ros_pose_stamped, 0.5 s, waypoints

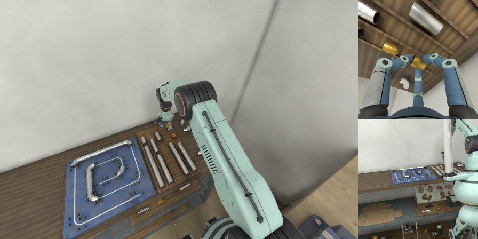R 621 -34 852, 0 0 -100, 100 3 0, 26, tips 0 -21 146, 17 10 146, -19 11 146. Base. Camera 45 173 1529, 63 -32 -71, -45 -89 0
pose: {position: {x: 0.6214, y: -0.0335, z: 0.8520}, orientation: {x: 0.697, y: 0.717, z: 0.001, w: 0.001}}
gripper: {position: 0.0258}
thumb: {thumb_x: 0.0000, thumb_y: -0.0212, thumb_z: 0.1456}
index: {index_x: 0.0170, index_y: 0.0100, index_z: 0.1458}
middle: {middle_x: -0.0191, middle_y: 0.0105, middle_z: 0.1463}
base: {forward: 0.0000, left: 0.0000, turn_left: 0.000}

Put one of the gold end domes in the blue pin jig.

pose: {position: {x: 0.5878, y: 0.0532, z: 0.8773}, orientation: {x: 0.578, y: 0.816, z: 0.001, w: -0.002}}
gripper: {position: 0.0108}
thumb: {thumb_x: 0.0000, thumb_y: -0.0183, thumb_z: 0.1440}
index: {index_x: 0.0107, index_y: 0.0088, index_z: 0.1434}
middle: {middle_x: -0.0120, middle_y: 0.0069, middle_z: 0.1435}
base: {forward: 0.0001, left: 0.0000, turn_left: 0.000}
